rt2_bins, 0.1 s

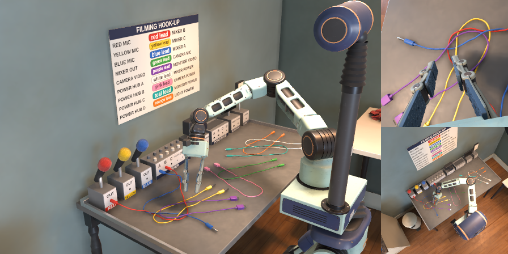R 444 225 100, -19 47 -86, 92 39 1, 32. Base. Camera -361 1251 899, 57 -73 -39, -79 -61 -3

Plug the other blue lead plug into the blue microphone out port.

0 116 134 126 127 129 154 196 128 128 128
